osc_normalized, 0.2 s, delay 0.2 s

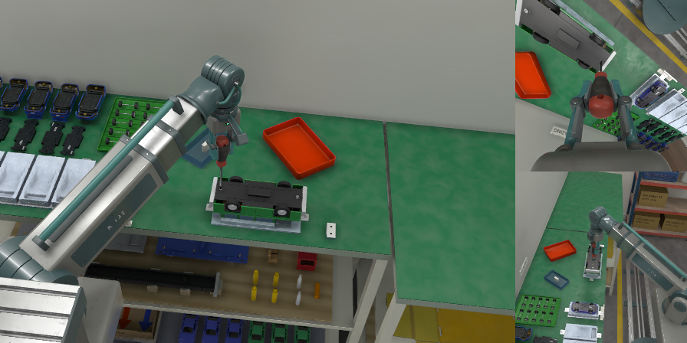R 490 -299 230, 1 0 -100, -60 80 0, 28. Base. Camera -562 -425 1337, 67 2 -74, 9 -99 5

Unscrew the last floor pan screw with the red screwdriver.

[0.005, -0.005, 0.006, 0.002, -0.010, 0.699, 0.51, 0.000, 0.000, 0.000]
